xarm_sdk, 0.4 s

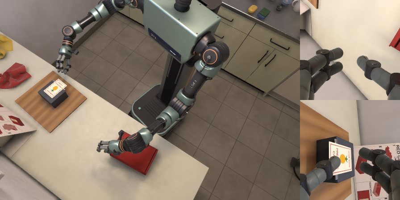R 544 -395 154, 71 61 -35, 40 5 91, 26, tips 0 -22 145, 12 21 147, -12 21 146. L 661 137 158, 48 -50 -72, -37 64 -68, 20, tips 0 19 146, 12 -18 147, -12 -18 147. Base. Camera 712 411 1244, -35 -26 -90, -72 69 8
right.set_servo_cartesian([543.8, -394.9, 153.6, 111.0, -11.9, 125.9])
right.set_gripper_position(178)
right.move_thumb(0.0, -22.4, 145.0)
right.move_index(11.5, 20.9, 147.1)
right.move_middle(-11.5, 21.4, 146.3)
left.set_servo_cartesian([660.6, 136.7, 158.3, -136.7, 7.2, -143.4])
left.set_gripper_position(133)
left.move_thumb(0.0, 18.9, 145.8)
left.move_index(11.5, -18.0, 146.8)
left.move_middle(-11.5, -18.0, 147.0)
base.move(0.0, 0.0, 0.0)

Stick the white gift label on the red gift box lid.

right.set_servo_cartesian([544.6, -391.9, 154.8, 111.1, -11.9, 125.8])
right.set_gripper_position(183)
right.move_thumb(0.0, -22.7, 145.1)
right.move_index(11.5, 21.5, 146.6)
right.move_middle(-11.5, 22.0, 146.3)
left.set_servo_cartesian([661.2, 139.6, 157.5, -136.5, 7.0, -143.4])
left.move_index(11.5, -17.5, 147.2)
left.move_middle(-11.5, -17.9, 147.0)
base.move(-0.3, 1.5, 0.1)
